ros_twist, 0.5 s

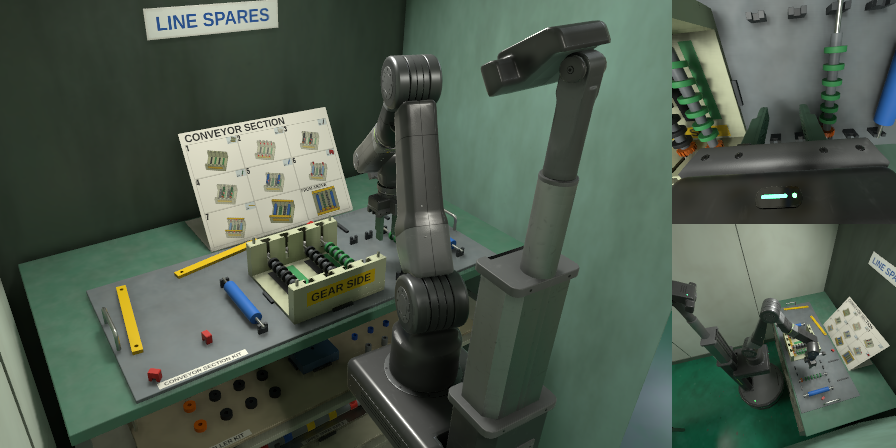R 475 -174 96, 0 0 -100, 8 -100 0, 42. Base. Camera -639 606 873, 76 -42 -49, -48 -88 1

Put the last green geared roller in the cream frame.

twist: {linear: {x: 0.013, y: -0.146, z: -0.043}, angular: {x: 0.00, y: 0.00, z: 0.00}}
gripper: {position: 0.042}
cmd_vel: {linear: {x: 0.000, y: 0.000}, angular: {z: 0.000}}
